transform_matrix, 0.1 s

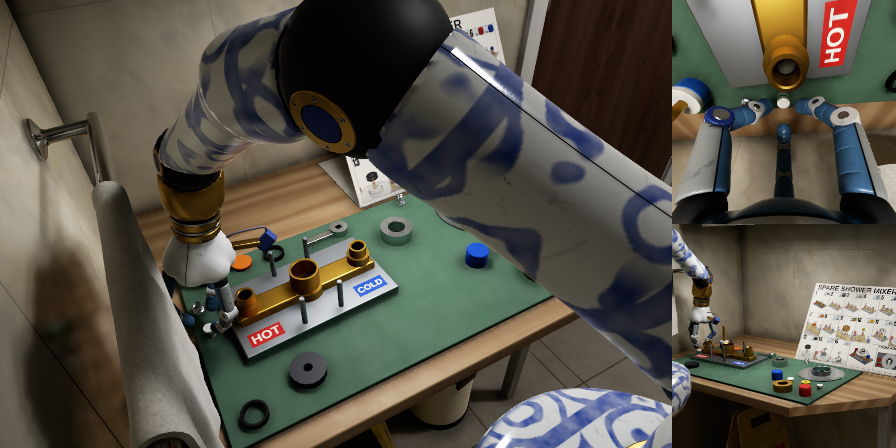R 564 279 51, 1 17 -99, -80 59 10, 30, tips 0 -23 146, 20 11 147, -20 11 147. Camera 76 300 566, 69 -34 -64, -48 -87 -6
matrix: -0.600 -0.800 0.006 0.564 -0.788 0.592 0.167 0.279 -0.137 0.096 -0.986 0.051; gripper: 0.030; thumb: 0.000 -0.023 0.146; index: 0.020 0.011 0.147; middle: -0.020 0.011 0.147

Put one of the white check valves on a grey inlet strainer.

matrix: -0.578 -0.816 0.010 0.564 -0.809 0.574 0.128 0.280 -0.110 0.066 -0.992 0.037; gripper: 0.029; index: 0.020 0.011 0.146; middle: -0.019 0.011 0.147
